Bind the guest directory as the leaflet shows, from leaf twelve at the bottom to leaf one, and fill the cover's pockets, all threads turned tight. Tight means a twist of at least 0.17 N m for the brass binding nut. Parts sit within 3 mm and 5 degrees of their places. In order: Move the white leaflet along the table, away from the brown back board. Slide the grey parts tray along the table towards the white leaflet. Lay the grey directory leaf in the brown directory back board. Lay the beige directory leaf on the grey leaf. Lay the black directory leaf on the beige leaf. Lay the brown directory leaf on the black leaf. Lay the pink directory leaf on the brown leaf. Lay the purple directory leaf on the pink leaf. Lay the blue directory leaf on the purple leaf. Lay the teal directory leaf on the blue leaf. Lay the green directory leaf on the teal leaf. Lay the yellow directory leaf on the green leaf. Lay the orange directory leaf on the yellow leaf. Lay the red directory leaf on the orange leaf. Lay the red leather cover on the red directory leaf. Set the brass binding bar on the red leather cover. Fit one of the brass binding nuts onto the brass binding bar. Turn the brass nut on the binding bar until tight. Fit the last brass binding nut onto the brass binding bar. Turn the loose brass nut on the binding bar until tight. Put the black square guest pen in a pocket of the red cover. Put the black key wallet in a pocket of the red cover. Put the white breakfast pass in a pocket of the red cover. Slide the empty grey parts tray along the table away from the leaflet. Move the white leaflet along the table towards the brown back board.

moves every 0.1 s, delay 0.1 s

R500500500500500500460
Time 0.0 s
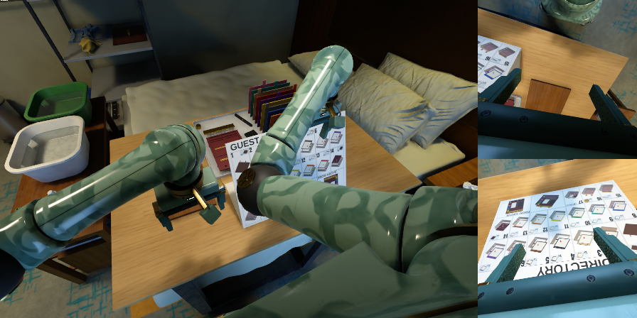C549 R547611359500600500409500458110e511585303 L476617307500600500410500457110e417577268 E475550

R500498500498496499460
R499496502495490497460e492486506
R497495504492484495480e490480509 L500499499
R495494505489479493500
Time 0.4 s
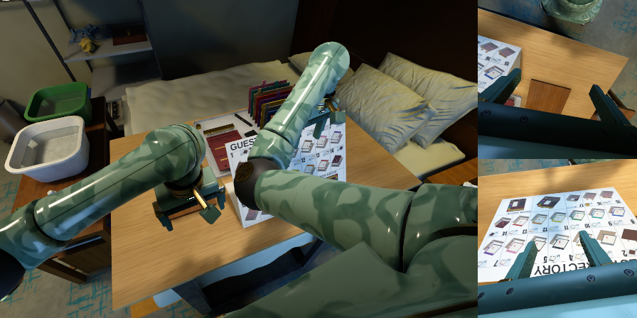C549 R547611359503600495414500449053e510582305 L476617307500600500410500457110e417577268 E475550

R495493506488476493500
R496492507488475493500
R497492507488475493500
R497493507488475492500
